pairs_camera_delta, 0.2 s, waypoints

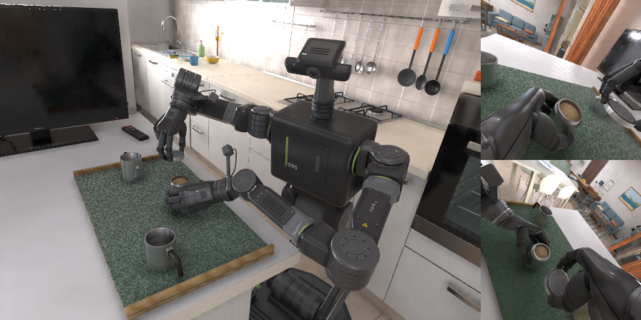R -200 -20 965, -5 89 45, -41 39 -82, 51, tips 15 10 125, 23 76 125, 5 77 125, -10 43 56, -22 42 51. L -176 90 926, -56 8 82, 79 -23 56, 52, tips 16 -12 124, 21 -79 125, 4 -80 125, -12 -78 122, -27 -87 110. Base. Camera 561, 6 -89 -45

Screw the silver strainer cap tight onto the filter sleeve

R: position x=+17 y=+13 z=-48 rotation rx=+0.1 ry=-6.4 rz=-2.8 grip=-14 thumb thumb_x=+3 thumb_y=+38 thumb_z=-9 index index_x=-2 index_y=-19 index_z=-4 middle middle_x=+0 middle_y=-19 middle_z=-6 ring ring_x=+0 ring_y=+0 ring_z=+0 little little_x=+0 little_y=+0 little_z=+0 | L: position x=+0 y=+1 z=+0 rotation rx=+0.1 ry=+0.0 rz=-0.1 grip=-15 thumb thumb_x=+2 thumb_y=-37 thumb_z=-9 index index_x=-1 index_y=+21 index_z=-4 middle middle_x=+0 middle_y=+11 middle_z=-2 ring ring_x=+0 ring_y=+6 ring_z=-1 little little_x=+0 little_y=-1 little_z=+0 | base forward=+0 left=+0 turn_left=+0.0
